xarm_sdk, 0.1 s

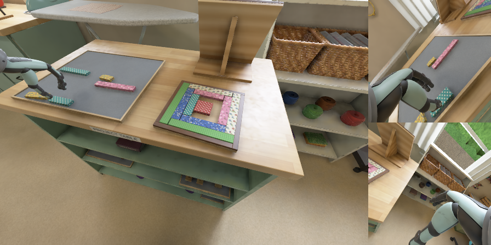R 405 -334 985, -1 10 -99, 82 -56 -7, 81, tips 13 -10 103, 18 89 104, 3 90 105. L 661 381 835, 0 -1 -100, -95 32 -1, 30, tips 13 -18 105, 18 -61 105, 4 -61 105. Base. Camera 325 0 1090, 64 0 -77, 0 -100 0
right.set_servo_cartesian([404.9, -333.6, 985.0, -176.2, -4.6, 55.2])
right.set_gripper_position(850)
right.move_thumb(12.6, -10.3, 103.3)
right.move_index(17.8, 89.0, 104.3)
right.move_middle(3.4, 89.6, 105.3)
left.set_servo_cartesian([660.8, 381.4, 835.0, -179.7, -0.3, -108.8])
left.set_gripper_position(316)
left.move_thumb(12.9, -18.2, 104.9)
left.move_index(17.9, -60.9, 105.3)
left.move_middle(3.6, -60.7, 105.3)
base.move(0.0, 0.0, 0.0)

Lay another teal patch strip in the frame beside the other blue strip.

right.set_servo_cartesian([404.9, -333.9, 984.9, -176.2, -4.5, 55.2])
left.set_servo_cartesian([661.9, 392.8, 830.3, -179.9, 0.2, -105.8])
left.move_thumb(12.7, -18.3, 104.9)
left.move_index(17.9, -60.8, 105.3)
left.move_middle(3.6, -60.7, 105.4)
